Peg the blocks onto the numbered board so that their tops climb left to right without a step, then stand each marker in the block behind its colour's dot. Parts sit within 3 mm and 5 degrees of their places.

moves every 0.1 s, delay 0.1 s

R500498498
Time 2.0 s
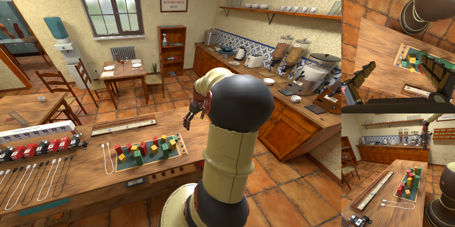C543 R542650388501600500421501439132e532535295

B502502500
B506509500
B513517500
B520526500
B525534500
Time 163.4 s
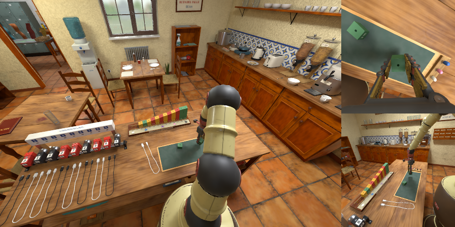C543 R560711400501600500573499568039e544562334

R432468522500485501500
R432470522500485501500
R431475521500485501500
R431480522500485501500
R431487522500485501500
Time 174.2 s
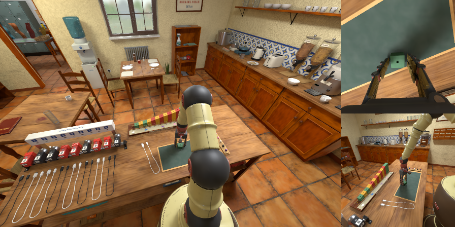C543 R523725396500600500401500513055e526567341

R500499499500500500460
R500499499500500500460
R500499499500500500490
R500499499500500500490
R500499499500500500490
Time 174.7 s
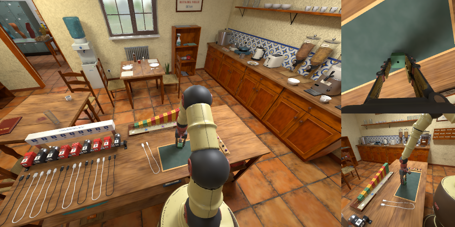C543 R523725396500600499401500513039e526567342

hold
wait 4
R499494499
R498488499501499500500
R491476502501496500500
R481467507500491500500
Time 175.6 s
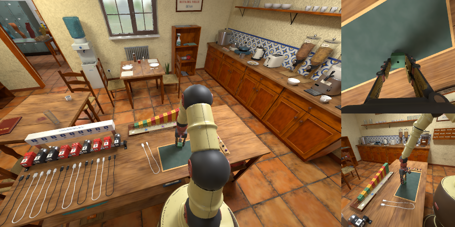C543 R522722396500600500401500512039e526566340

R465461514499483500500
R451460520499476500500
R441461525500472500500
R437463526500470501500
R436468526500469501500
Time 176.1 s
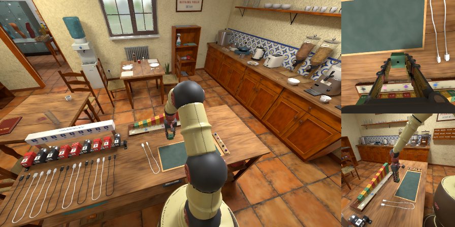C543 R499703406501600500404501473039e517559335

R436473526500468501500
R436482526500468501500
R436489527501469501500
R436495527501469501500
R436497526501469501500
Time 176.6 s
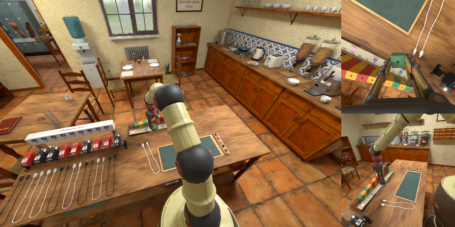C543 R465693421502600499435501424039e501565340

R437500526501469501500
R437503526501469501500
R439509526501469502500
R441515525501470502500
R449520522501475501500
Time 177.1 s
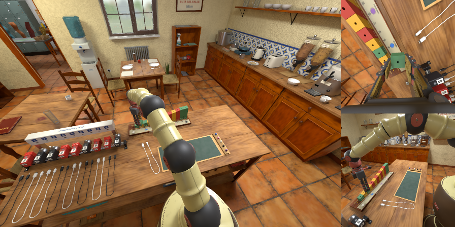C543 R432695436502600500487500401039e483584350

R458521518501479501500
R465522515501482502500
R472523512501485502500
R480525508501489501500
R490523504501494501500
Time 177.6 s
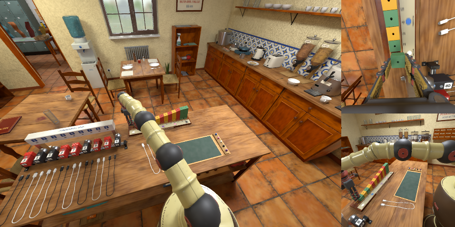C543 R411707444501600500522500402039e470614358

R498518501
R502510499
R504504497
R503500497
hold
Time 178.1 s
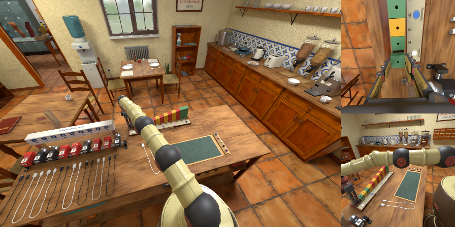C543 R409715446501600501525501403039e468625360

hold
hold
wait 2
R504498497
R506498496
hold
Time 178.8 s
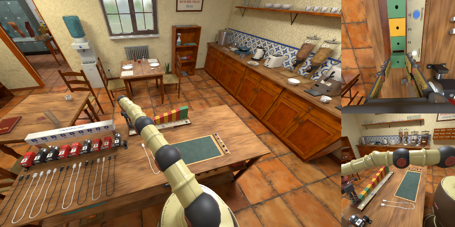C543 R409715446501600501525500403039e468625360

hold
hold
hold
R504499498
R506501498501500500500
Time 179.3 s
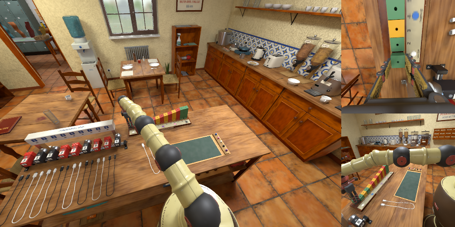C543 R410715445501600501525500403039e469624360

R506502498
R504502499
R503503499
R502504498
R502503498
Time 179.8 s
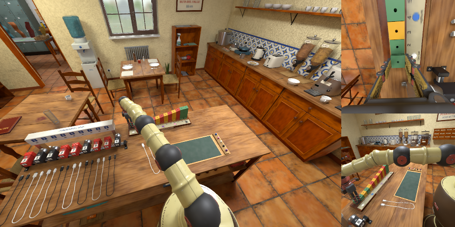C543 R411717446501600501525501403039e469623360

R502502498
R502503498
R502504498
R502503498
R502501498
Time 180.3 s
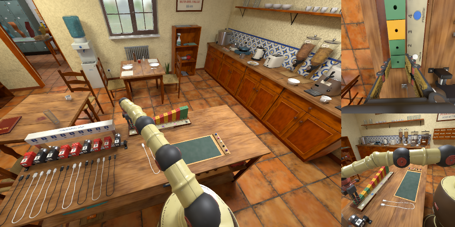C543 R411720446501600501525501403039e469625360

hold
hold
R503499497500500500513
hold
hold
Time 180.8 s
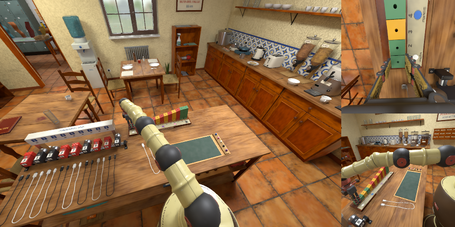C543 R411721446501600501525501403039e469625360

R502499498
hold
hold
hold
hold
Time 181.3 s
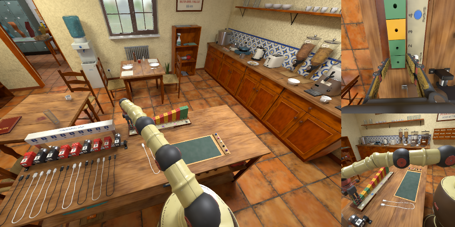C543 R411721446501600501525501403053e469626360

R502496498
R502492498
R503484498
R504475497
R512467496500502500500
R526465493500506500500
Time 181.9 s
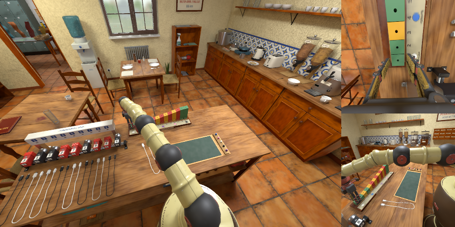C543 R412715445501600501525501403053e470621359

R540466491500509500500
R550469489500510500500
R555471488499512500500
R562470487499514500500
R568468486499515499500
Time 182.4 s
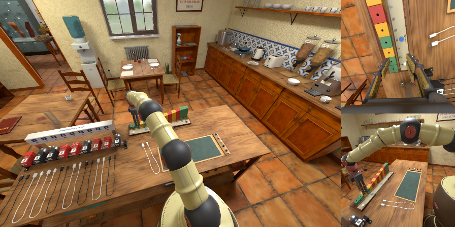C543 R432699441500600502509502400053e482592354

R571469484499515499500
R572473484499516499500
R572481485499516499500
R571488485499516499500
R570494485499516499500
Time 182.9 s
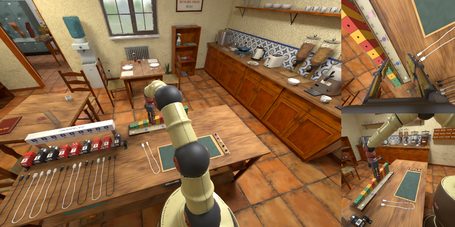C543 R469685433500600502481502402053e502568344

R571497485499516499500
R571498485499516499500
R571498485499516500500
R571499484499515499500
R571501485499515499500
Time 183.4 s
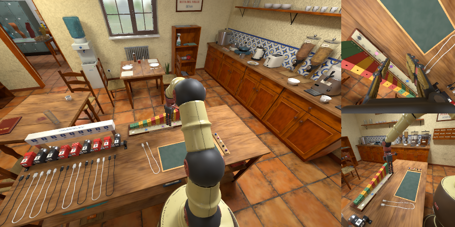C543 R506684425500600501453501412053e520558337

R570504485500516499500
R571510485500516499500
R571515485500516499500
R571520485500516499500
R571523484499516499500
